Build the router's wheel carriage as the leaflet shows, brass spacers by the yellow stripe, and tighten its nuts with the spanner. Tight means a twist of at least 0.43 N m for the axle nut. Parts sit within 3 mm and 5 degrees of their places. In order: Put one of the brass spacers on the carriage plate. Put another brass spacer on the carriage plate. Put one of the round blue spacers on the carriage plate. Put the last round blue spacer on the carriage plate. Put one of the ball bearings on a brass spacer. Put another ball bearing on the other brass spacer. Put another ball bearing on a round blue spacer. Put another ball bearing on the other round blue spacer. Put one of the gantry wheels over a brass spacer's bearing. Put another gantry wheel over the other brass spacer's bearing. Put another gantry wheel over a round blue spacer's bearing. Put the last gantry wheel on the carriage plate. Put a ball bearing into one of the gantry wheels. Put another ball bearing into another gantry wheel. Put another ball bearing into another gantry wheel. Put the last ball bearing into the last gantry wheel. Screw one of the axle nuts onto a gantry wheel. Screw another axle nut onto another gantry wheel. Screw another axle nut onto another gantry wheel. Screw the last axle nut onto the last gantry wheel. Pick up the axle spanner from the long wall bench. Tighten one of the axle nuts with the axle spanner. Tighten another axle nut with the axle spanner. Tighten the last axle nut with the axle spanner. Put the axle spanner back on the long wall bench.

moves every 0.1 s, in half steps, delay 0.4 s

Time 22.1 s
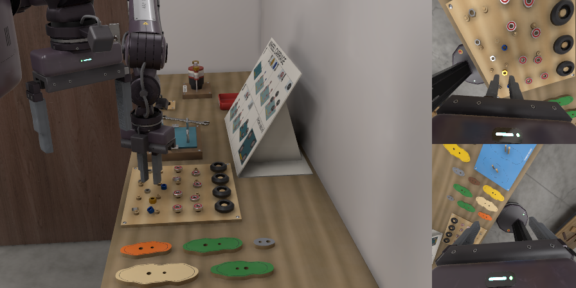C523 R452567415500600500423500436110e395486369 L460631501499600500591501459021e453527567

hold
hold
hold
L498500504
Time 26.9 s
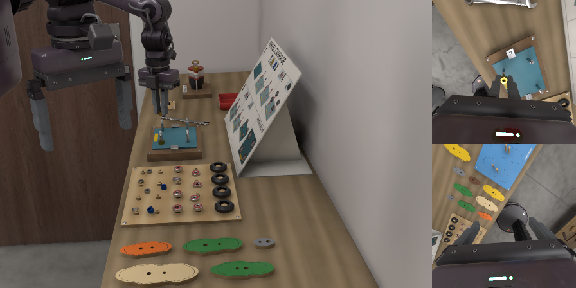C523 R452567416500600500423500436110e395486369 L458624596500600500589500455014e391529616

hold
hold
L500498494
hold
hold
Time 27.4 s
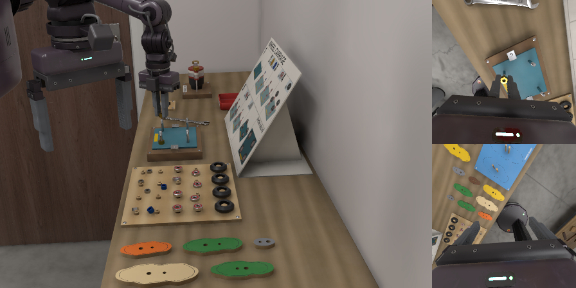C523 R452567416500600500423500436110e395486369 L458625597500600500589500455014e392529615

hold
L498502500
L498506500
L496508498
L496510498
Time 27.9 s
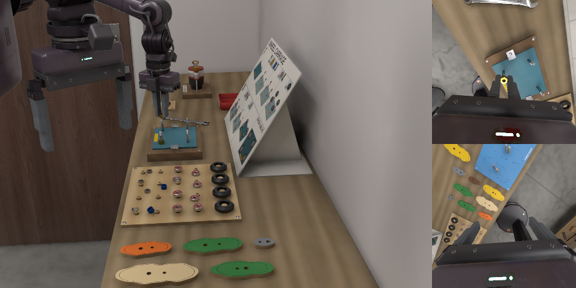C523 R452567416500600500423500436110e395486369 L458625596500600500589500455014e392529615

L498516498
L498520498
L498522498
L498522500
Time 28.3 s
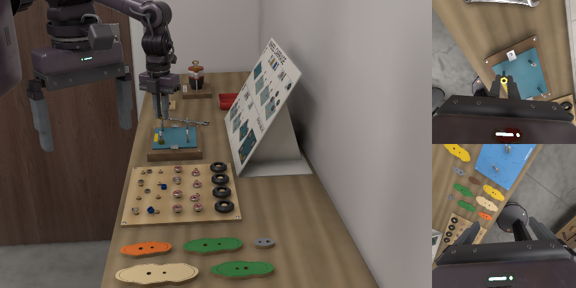C523 R452567416500600500423500436110e395486369 L458627596500600500589500455014e392529615

L498520500
L498520498
L498516498
L498510498
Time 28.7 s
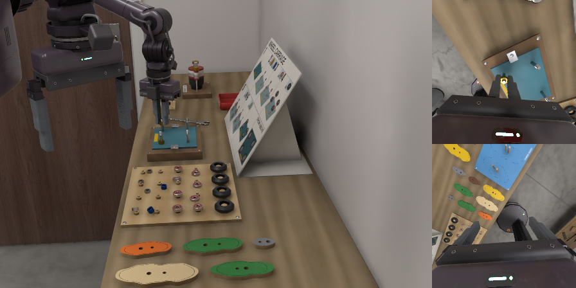C523 R452567416500600500423500436110e395486369 L458632596500600500589500455014e394529615

hold
hold
L498498498500500500510
L498498498500500500507
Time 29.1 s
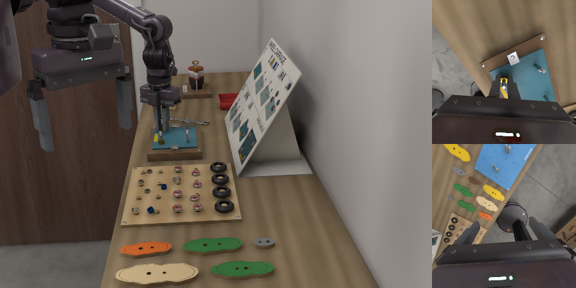C523 R452567416500600500423500436110e395486369 L458636596500600500589500455014e396529615

hold
hold
hold
hold
hold
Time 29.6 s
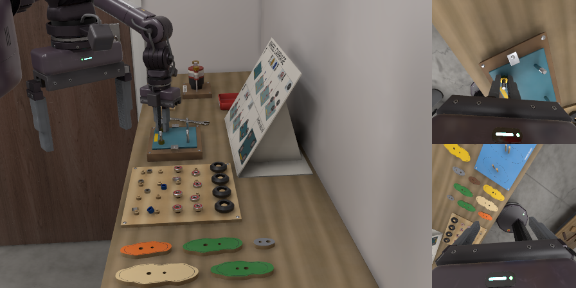C523 R452567416500600500423500436110e395486369 L458636596500600500589500455021e397529615

hold
L498472500
L498448498
L497444492500498500500
L500450478500492500500
L504462448500480500500
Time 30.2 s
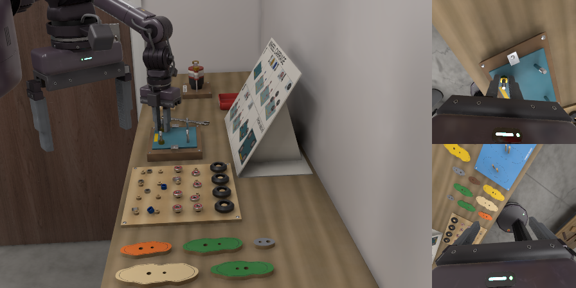C523 R452567416500600500423500436110e395486369 L458636596500600500589500455021e396529615

L506476417500468500500
L507488397500462502500
L508494389500458502500
L508496385500456500500
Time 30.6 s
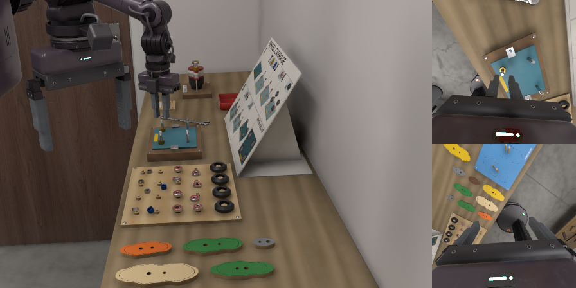C523 R451567416500600500423500436110e395486369 L458624593501600500591500459021e393529615

L506498385500456500500
Re502500502 L508498385498456500500e591492458
L508498387498456500500e591492450
L508498387500456500500e590498442
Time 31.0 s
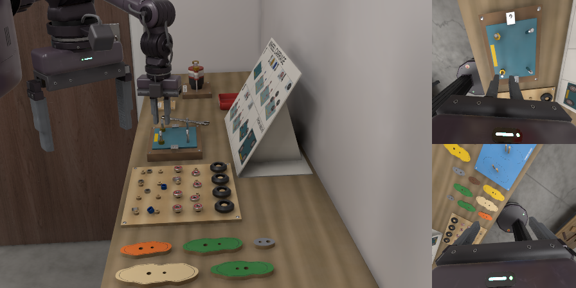C523 R452567416500600500423500436110e395486369 L460622571500600500599500487021e404527613

L508502387500456500500e587504432
L508510391500458498500e581510426
L507520397500458498500
L504534418498462500500
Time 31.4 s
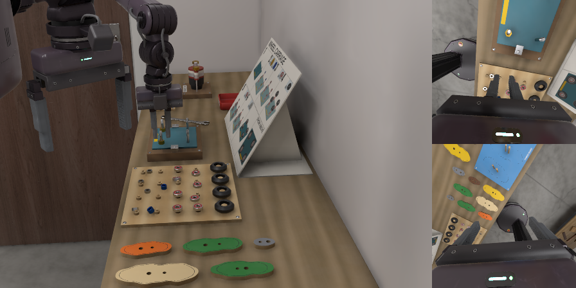C523 R452567416500600500423500436110e395486369 L463622546500600500598500520021e423526604

L502546444498470500500
L500546472500478500500
L499538492500486500500
L500522500
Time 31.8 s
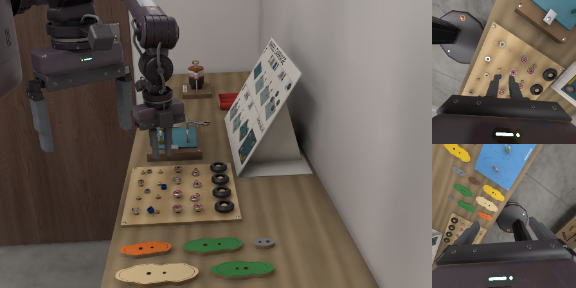C523 R452567415500600500423500436110e395486369 L465626522500600500587500549021e441528588

L498506502
hold
hold
hold
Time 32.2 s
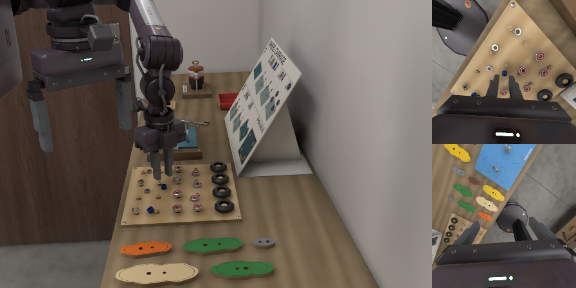C523 R452567415500600500423500436110e395486369 L465635516500600500579500562021e446535580

hold
L498500504
hold
hold
hold
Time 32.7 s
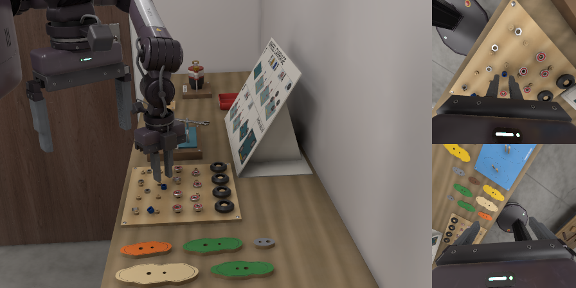C523 R452567415500600500423500436110e395486369 L465635516500600500579500561021e446535580

L498514502
L498528502
L498530500
L498524500
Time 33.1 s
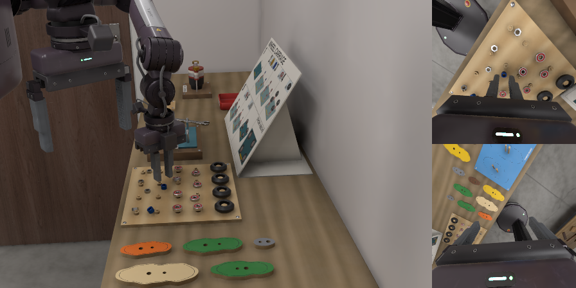C523 R452567415500600500423500436110e395486369 L465635517500600500579500561021e446535581

L498512500
hold
hold
L496500502500500498487
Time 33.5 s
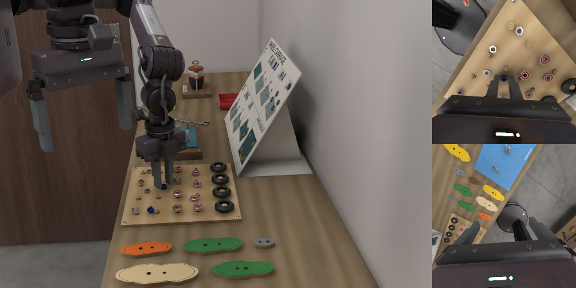C523 R452567415500600500423500436110e395486369 L465641517500600500579500561021e446538580

L498500502
hold
hold
hold
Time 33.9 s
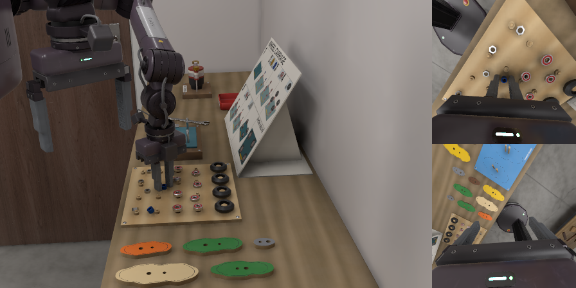C523 R452567415500600500423500436110e395486369 L465642517500600500579500561021e446539579

hold
hold
L498498500500500500504
hold
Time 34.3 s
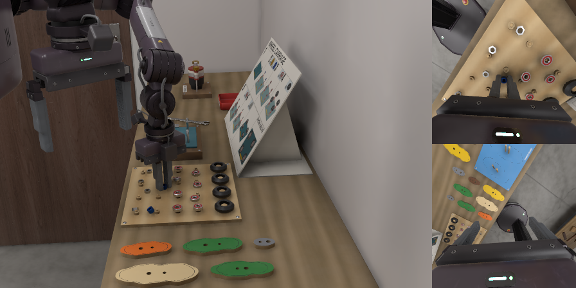C523 R452567415500600500423500436110e395486369 L465642517500600500579500561013e446539580

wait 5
L498474502e502480502
L498446504
L501424518
L505418538
L511430565
L516452589
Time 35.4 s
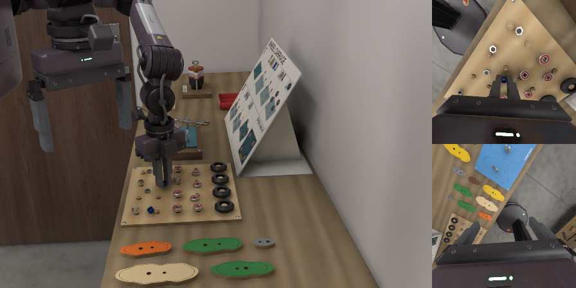C523 R452567415500600500423500436110e395486369 L465638517501600500579499561013e446537580

L519474603
L522490609e443488552
L522498611e447488544
L524500609500500500500
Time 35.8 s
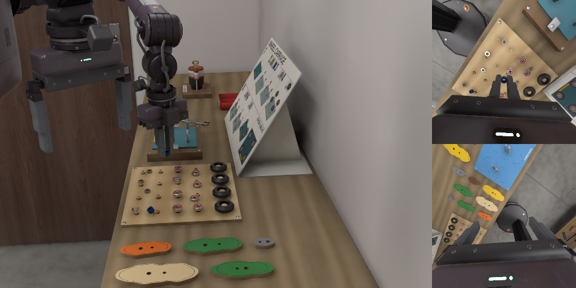C523 R452567415500600500423500436110e395486369 L467622527501600500579499561013e440529589

L521502603
L519504595
L516508579
L510512561
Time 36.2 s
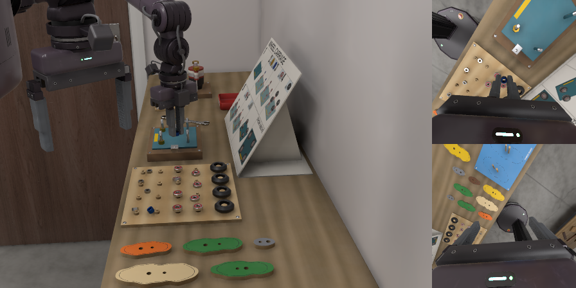C523 R452567416500600500423500436110e395486369 L472620551500600500579500561013e427526601

L505516536
L501516514
L500510502
hold
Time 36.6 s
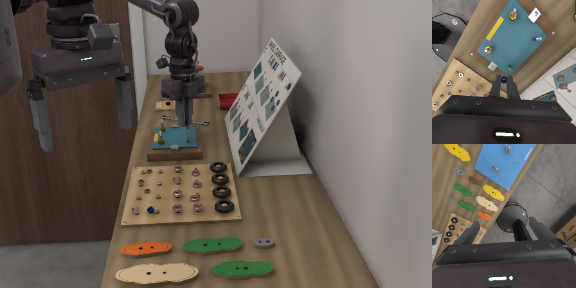C523 R452567416500600500423500436110e395486369 L477622571500600499579500561013e418527607

hold
hold
hold
hold
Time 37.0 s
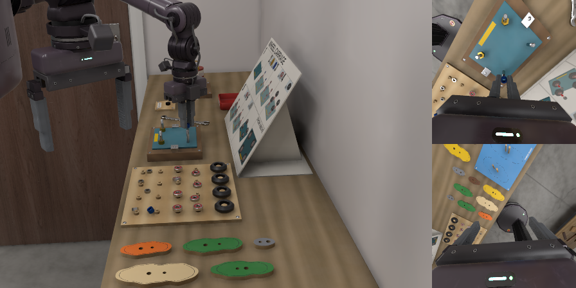C523 R452567416500600500423500436110e395486369 L477625574500600500579500561013e418528607

L498498498
L498498496
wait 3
L496502500
L496508502
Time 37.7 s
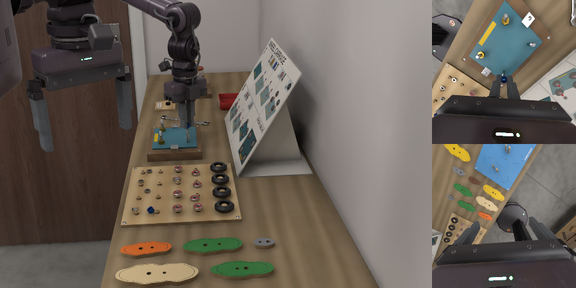C523 R452567416500600500423500436110e395486369 L477625574500600500579500561013e418528607

L496510500
L498510498
L498514500
L498520500
L498522500
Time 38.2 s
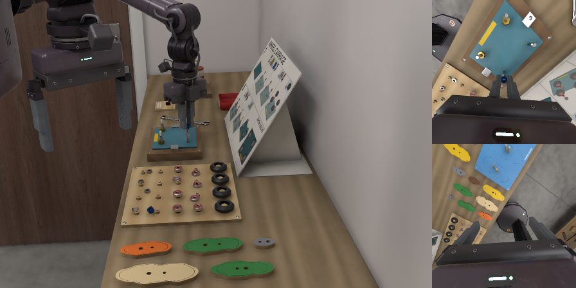C523 R452567416500600500423500436110e395486369 L477626574500600500579500561013e418528607

L498522498
L498522498
L498522500e512502493
L498516500e512500493
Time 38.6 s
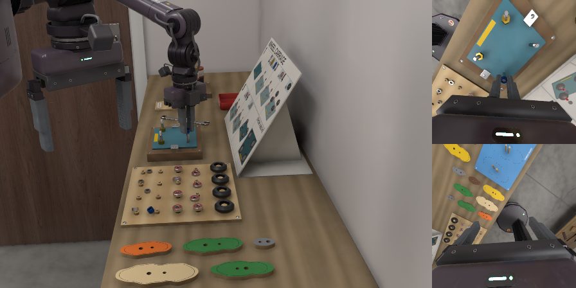C523 R452567416500600500423500436110e395486369 L477629574500600500579500561013e418529607

L498508498
L496504498
hold
L498498500
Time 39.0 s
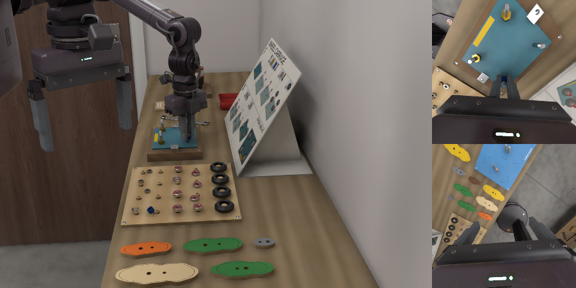C523 R452567416500600500423500436110e395486369 L477635574500600500579500561013e420530606

hold
L498498500500500500510
L498498498500500500507
hold
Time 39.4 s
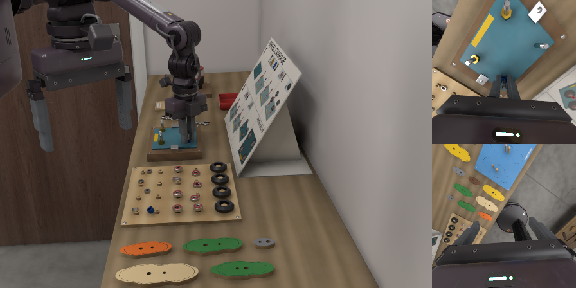C523 R452567416500600500423500436110e395486369 L477636574500600500579500561013e421530606

hold
hold
hold
hold
hold
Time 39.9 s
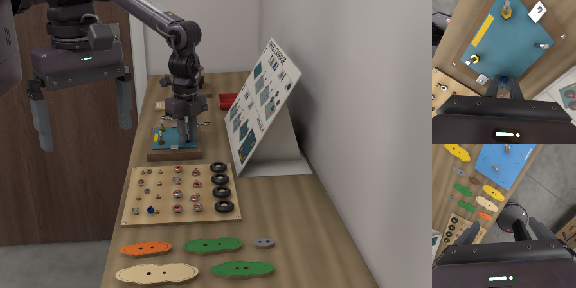C523 R452567416500600500423500436110e395486369 L477636574500600500579500561023e421530605

L498472500
L498446498
L495440488500508500500
L492448472500518500500
L486464441500538500500
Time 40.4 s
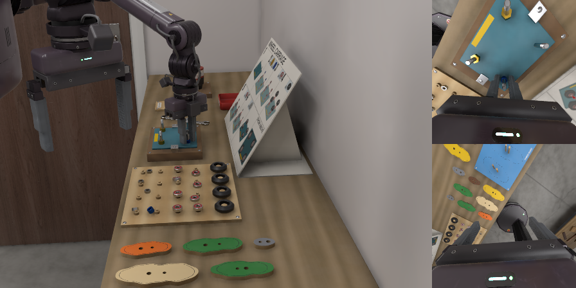C523 R452567416500600500423500436110e395486369 L477636574500600500579500561020e421530605

L480478409500558500500e536486475
L474490390500570500500
L474496384500574500500
L472500382500576500500
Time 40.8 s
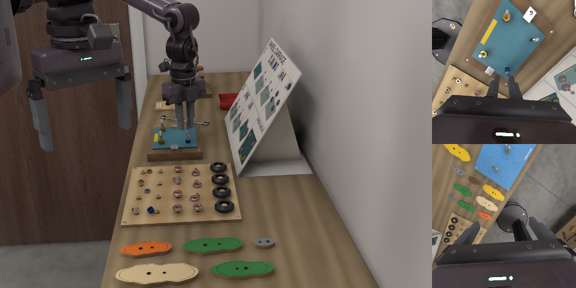C523 R451567416500600500423500436110e395486369 L476624570500600500585500553020e418527607

L472498382500576500500
L474498382500574500500e569494431
L474498382500574500500e570492417
L474498384500574500500e564494413
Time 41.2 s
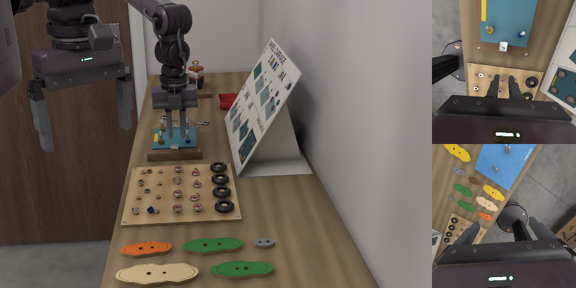C523 R452567416500600500423500436110e395486369 L471622546500600500600500502020e428525601

L472500384498574500500e557494404
L472508386498574500500e549502402
L474516392500572500500e543508395
L478532413500564500500
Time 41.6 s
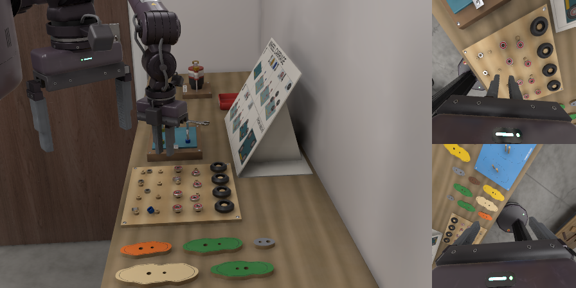C523 R452567416500600500423500436110e395486369 L466622520500600501585500447020e443524586

L484546437498554500500
L490550467498538500500
L497542490498522498500
L498524500498510498500
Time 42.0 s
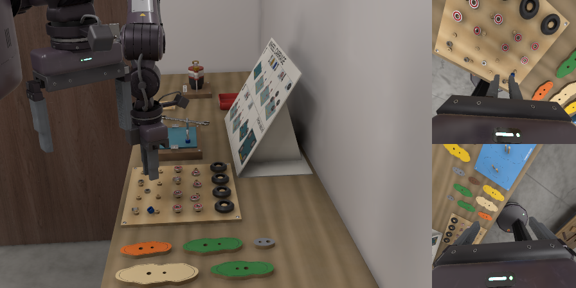C523 R452567415500600500423500436110e395486369 L460625495500600501544501410020e454525564

hold
hold
hold
L500498502500500500500
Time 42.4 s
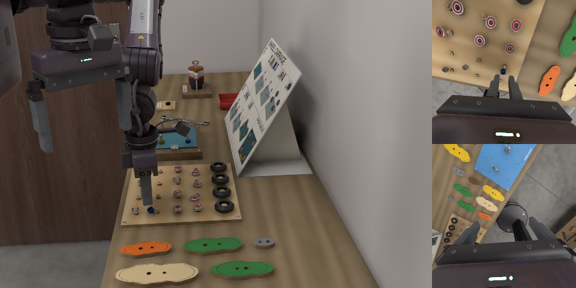C523 R452567415500600500423500436110e395486369 L459635488500600500520500402020e457530553

hold
L498506504500496500500
L498520504500486500500
L500528502500486500500
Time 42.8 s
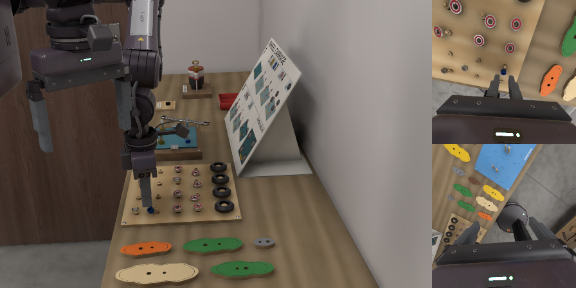C523 R452567415500600500423500436110e395486369 L459635488500600500520500402020e457530553

L498528502
L498518502500498500500
hold
L498500502
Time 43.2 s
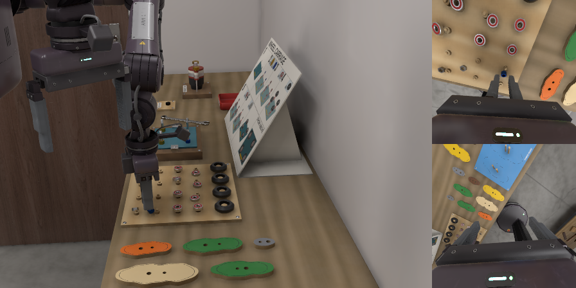C523 R452567415500600500423500436110e395486369 L459638488500600500526500403020e456532553

L498500502500500498490
hold
hold
hold
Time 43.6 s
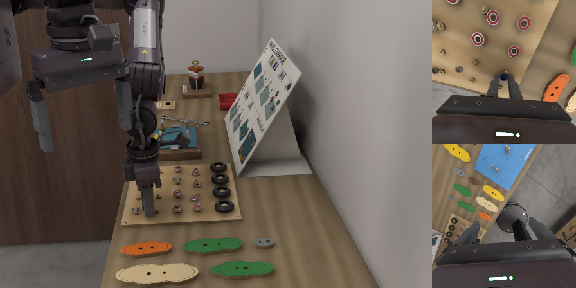C523 R452567415500600500423500436110e395486369 L459642488500600500527500404020e456535552

hold
hold
hold
hold
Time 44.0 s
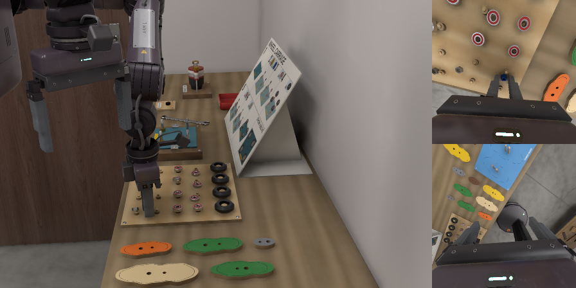C523 R452567415500600500423500436110e395486369 L459642488500600500527500404014e456535552

hold
hold
L498498504
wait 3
L496500502
L494498504
L494498504
L494498504
L494500504
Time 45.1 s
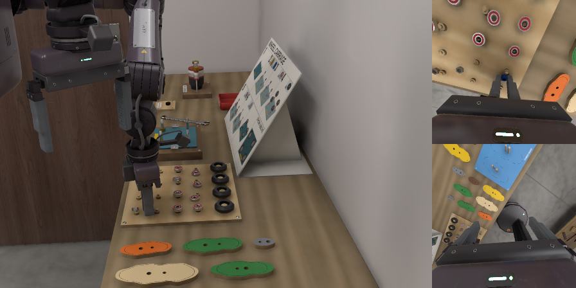C523 R452567415500600500423500436110e395486369 L459642489500600500527500404013e456534552

L494500504500500500510
L496500504500500500508
hold
hold
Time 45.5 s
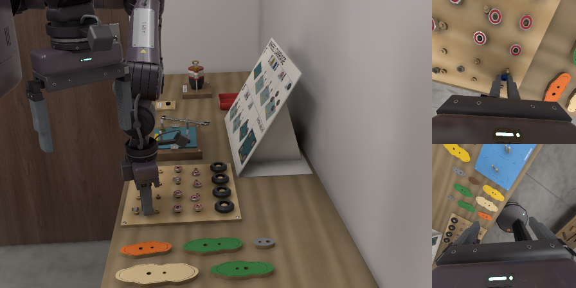C523 R452567415500600500423500436110e395486369 L458641489500600500527500404013e456534553

hold
hold
hold
hold
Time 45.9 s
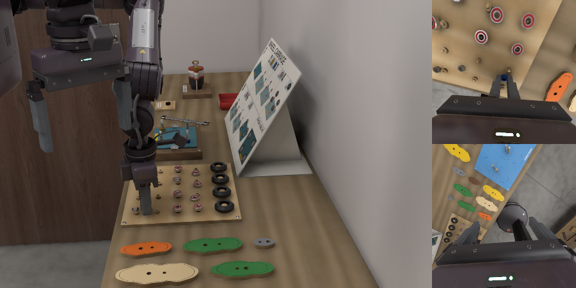C523 R452567415500600500423500436110e395486369 L458642489500600500527500404013e456535553

L500498504500526500500
L504498506500554500500e503480490
L506498506500564500500
L506500506500564500500
L504500506500564500500
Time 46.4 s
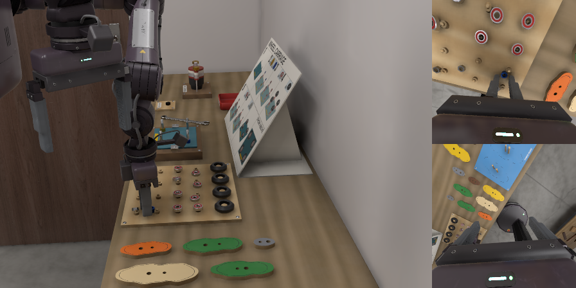C523 R452567415500600500423500436110e395486369 L458642489500600500527500404021e456535553

L504498506498560500487
L502500506500538500500
L500498502500512500500
hold
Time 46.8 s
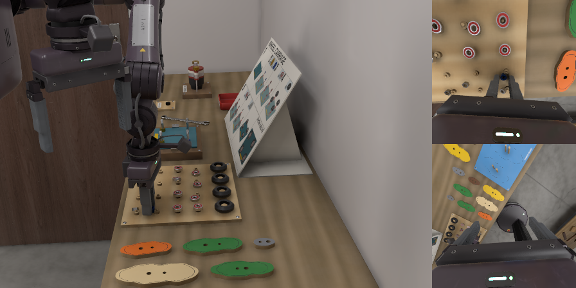C523 R452567415500600500423500436110e395486369 L459642490500600501483501401021e457530551

hold
L498500502
hold
hold
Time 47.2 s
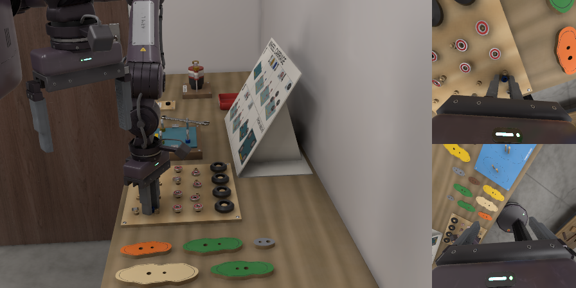C523 R452567415500600500423500436110e395486369 L460642491500600500456500410021e457528550

L498474504500500500504
L498448506e497464514
L499426518e494448526
L503418536e487444545
L508430564e479450566
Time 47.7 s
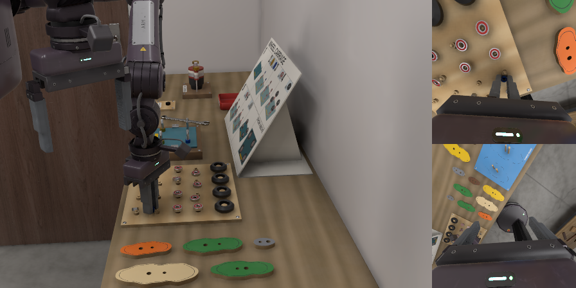C523 R452567415500600500423500436110e395486369 L460641491500600500456500410013e457528550

L510454588e470464582
L513472603
L514490613
L514498613
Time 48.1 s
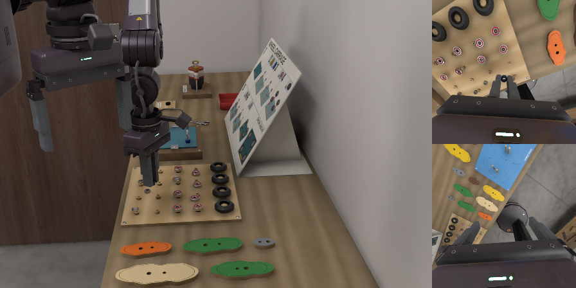C523 R452567415500600500423500436110e395485369 L461625496500600500456500410013e455517557

L514500611e441526596
L514500613e436540589
L514500615
L516498613e434522563
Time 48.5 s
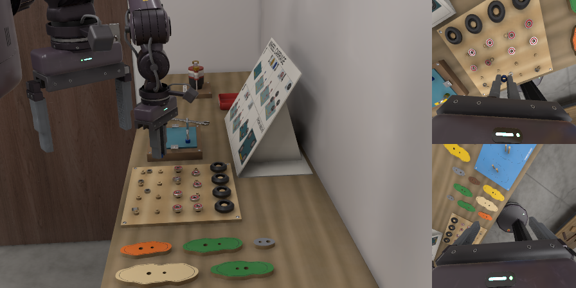C523 R452567415500600500423500436110e395486369 L464620519500600500456500410013e447512577

L514498613e434524555
L514500613e441516542
L516500611e450508532
L516498611
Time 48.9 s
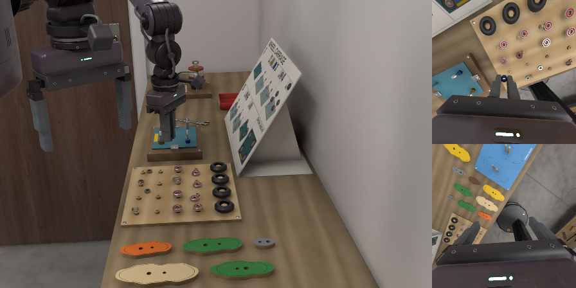C523 R452567416500600500423500436110e395486369 L468620544500600500456500410013e432517596

L514500611
L513500605
L513502595
L510508580
